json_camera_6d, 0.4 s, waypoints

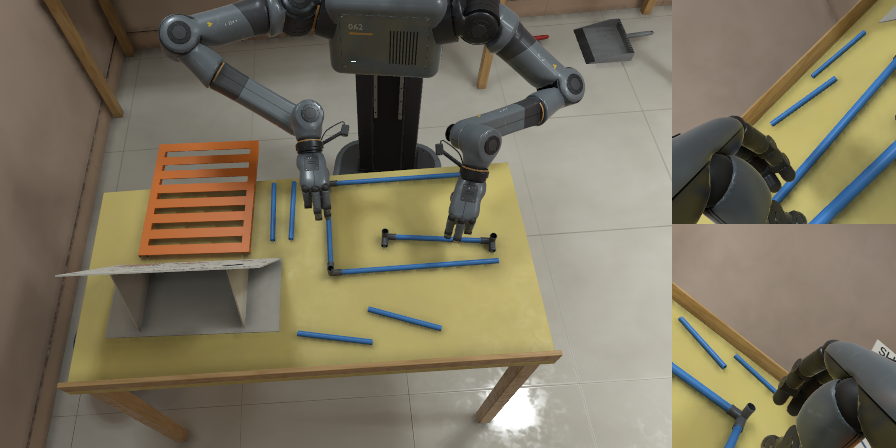R -31 -36 1354, 9 82 56, 4 56 -83, 29, tips 17 24 123, 26 70 124, 6 70 124, -13 40 67. L 283 8 1363, 1 58 81, 25 -79 56, 29, tips 17 -24 124, 26 -70 125, 6 -70 125, -13 -40 67. Base. Camera 2051, -6 -50 -86
{"right": {"position": [-0.031, -0.036, 1.354], "rotation": [0.995, -0.097, -0.022, 0.037, 0.559, -0.828], "gripper": 0.029, "thumb": [0.017, 0.024, 0.123], "index": [0.026, 0.070, 0.124], "middle": [0.006, 0.070, 0.124], "ring": [-0.013, 0.040, 0.067]}, "left": {"position": [0.283, 0.008, 1.363], "rotation": [-0.968, -0.198, 0.153, 0.250, -0.788, 0.563], "gripper": 0.029, "thumb": [0.017, -0.024, 0.124], "index": [0.026, -0.070, 0.125], "middle": [0.006, -0.070, 0.125], "ring": [-0.013, -0.040, 0.067]}, "base": [0.000, 0.000, 0.000]}

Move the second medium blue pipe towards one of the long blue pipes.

{"right": {"position": [-0.038, -0.036, 1.355], "rotation": [0.995, -0.102, -0.018, 0.043, 0.564, -0.825], "gripper": 0.029, "thumb": [0.017, 0.024, 0.123], "index": [0.026, 0.069, 0.124], "middle": [0.006, 0.070, 0.124], "ring": [-0.013, 0.040, 0.067]}, "left": {"position": [0.263, 0.013, 1.370], "rotation": [-0.996, -0.029, 0.087, 0.070, -0.859, 0.508], "gripper": 0.029, "thumb": [0.016, -0.025, 0.123], "index": [0.026, -0.070, 0.125], "middle": [0.006, -0.070, 0.125], "ring": [-0.013, -0.040, 0.067]}, "base": [0.000, 0.000, 0.000]}
